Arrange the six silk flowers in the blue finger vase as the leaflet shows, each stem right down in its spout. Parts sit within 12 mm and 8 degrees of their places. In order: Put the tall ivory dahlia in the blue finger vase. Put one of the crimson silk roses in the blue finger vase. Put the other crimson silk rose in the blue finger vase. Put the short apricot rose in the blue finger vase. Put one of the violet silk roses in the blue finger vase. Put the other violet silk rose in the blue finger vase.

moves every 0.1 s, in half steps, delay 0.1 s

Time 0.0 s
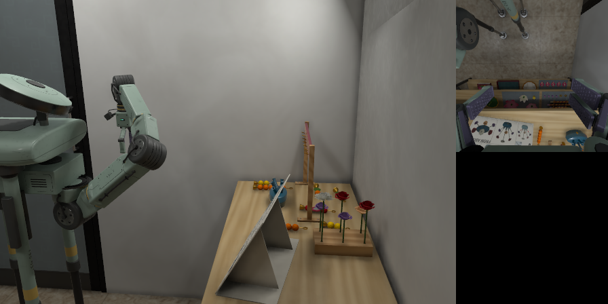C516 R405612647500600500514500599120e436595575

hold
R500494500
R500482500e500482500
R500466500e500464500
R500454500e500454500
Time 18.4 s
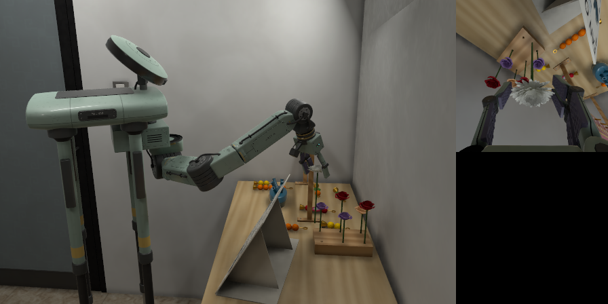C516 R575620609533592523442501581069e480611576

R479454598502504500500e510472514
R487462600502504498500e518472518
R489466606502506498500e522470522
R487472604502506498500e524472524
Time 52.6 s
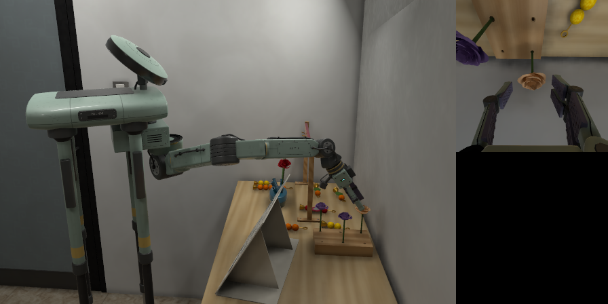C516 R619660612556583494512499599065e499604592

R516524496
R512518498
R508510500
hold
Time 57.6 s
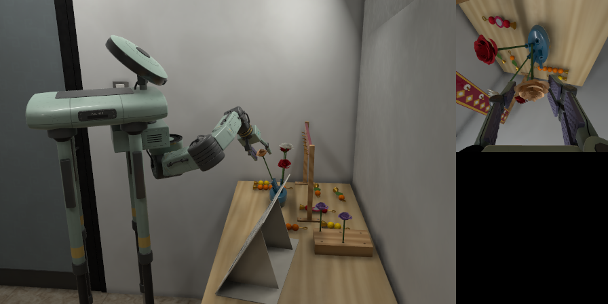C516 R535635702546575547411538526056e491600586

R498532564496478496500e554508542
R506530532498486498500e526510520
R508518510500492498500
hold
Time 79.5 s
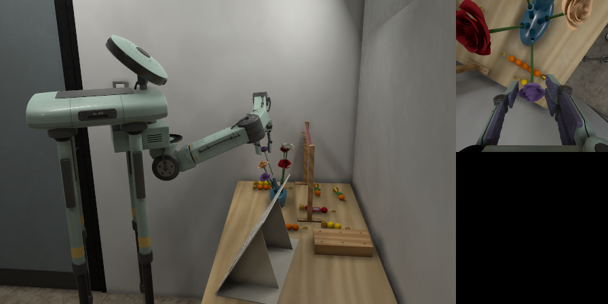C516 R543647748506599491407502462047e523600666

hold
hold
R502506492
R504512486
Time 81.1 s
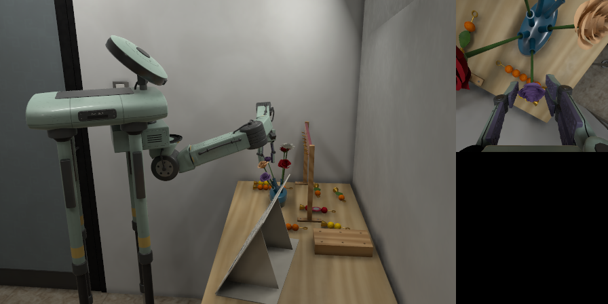C516 R546657741506599491408502461047e525604658

hold
hold
R500500502
hold
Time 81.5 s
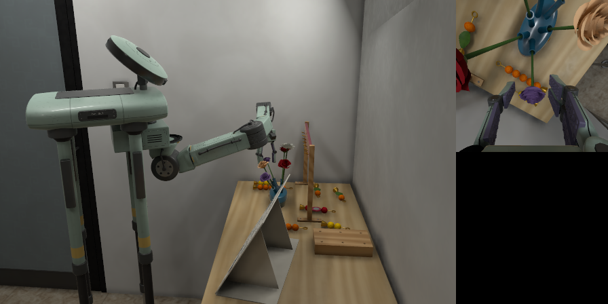C516 R546657741506599491408502461059e525604658

hold
hold
R498482502500500500504e496486504
R498462504e492476504
R496446504e490472508
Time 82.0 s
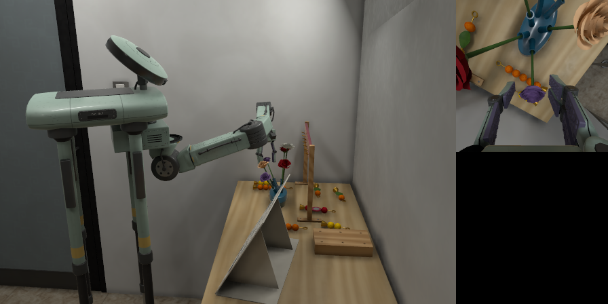C516 R546656741506599491408502461060e525603658

R492440506500500500537e488472510
R468442510e488470510
R444452512e488472508
R422472512e490478504
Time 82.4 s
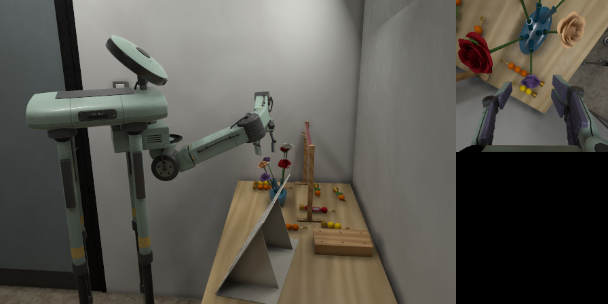C516 R541642743506599491408502461077e522595660

R412494512e494486502
R414506510e496490504
R422510510e496494506
R438508508e498498508
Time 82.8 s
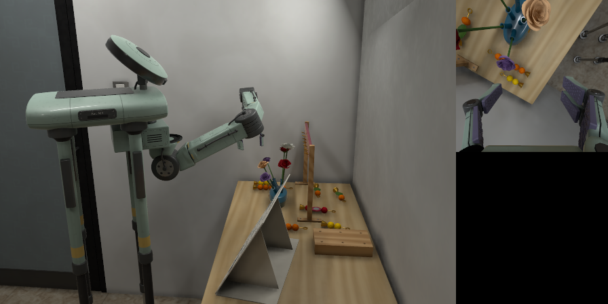C516 R525640745507599491408503461100e521593661

R460506506e498498506
R480504502
hold
hold
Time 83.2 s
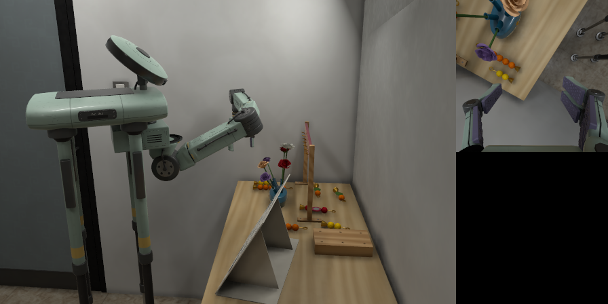C516 R516642746507599491408503461100e520592662

hold
hold
hold
hold
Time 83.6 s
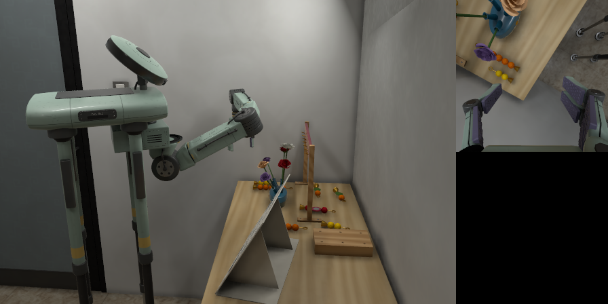C516 R516642746506599491408502461100e520592662

hold
hold
hold
hold
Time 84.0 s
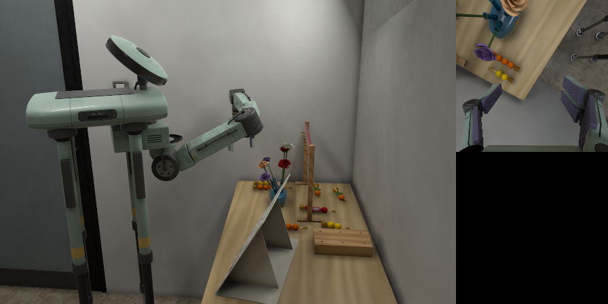C516 R516642746506599491408502461100e520592662

hold
hold
hold
hold
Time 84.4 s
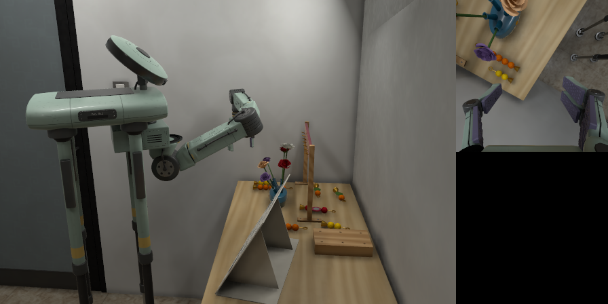C516 R516642746506599491408502461100e520592662

done
